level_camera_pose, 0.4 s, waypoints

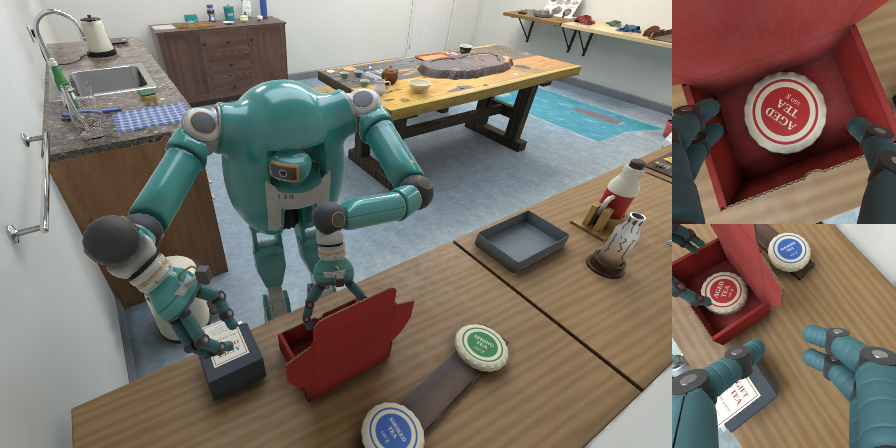R -177 542 379, 59 80 -11, -7 -9 -99, 32, tips 0 -25 145, 12 24 146, -12 24 146. L 19 688 523, 10 87 -48, -99 3 -15, 111, tips 0 66 146, 12 -63 147, -12 -62 147. Base. Camera 797, 1 62 79, 100 -2 0
R456636345559580489493491401032t500500500i500500500m500500500 L505672381510587452401503485111t500500500i500500500m500500500 B500500500

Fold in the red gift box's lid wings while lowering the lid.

R466637344545589489513481403033 L514654390497586449403509522084t500489500i500518500m500518500
